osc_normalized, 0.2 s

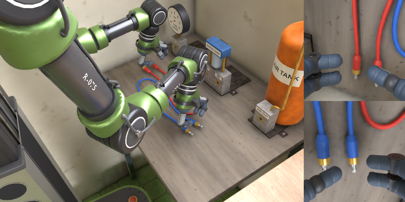R 431 -22 40, 24 -3 -97, 90 39 21, 28, tips 0 -23 130, 12 22 130, -12 22 130. L 440 301 72, 31 18 -94, -94 -10 -33, 28, tips 0 23 130, 12 -22 130, -12 -22 130. Base. Camera 112 -562 794, 22 66 -72, 90 -41 -11

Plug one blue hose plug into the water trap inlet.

[0.010, -0.007, -0.005, 0.000, 0.000, 0.000, 0.55, 0.000, 0.000, 0.000, 0.000, 0.000, 0.000, 0.000, 0.000, 0.000, 0.010, -0.008, -0.003, 0.000, 0.005, 0.000, 0.55, 0.000, 0.000, 0.000, 0.000, 0.000, 0.000, 0.000, 0.000, 0.000, 0.006, -0.003, 0.000]
